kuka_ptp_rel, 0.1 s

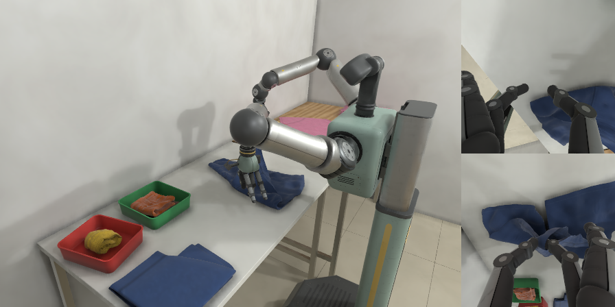R joints 135 18 -129 97 -55 38 -10, 558 -91 187, 5 9 -100, -100 3 -5, 0, tips 0 -8 146, 23 81 144, 0 8 148, -23 89 140. L joints 140 56 -125 137 -77 24 -45, 379 266 135, 0 0 -100, 86 -51 0, 31, tips 0 25 145, 23 -101 130, 0 -24 146, -23 -103 129. Torso joints 618. Base. Camera -180 1178 764, 52 -75 -41, -82 -57 0

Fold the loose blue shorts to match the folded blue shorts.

L: GRIP(30.7)
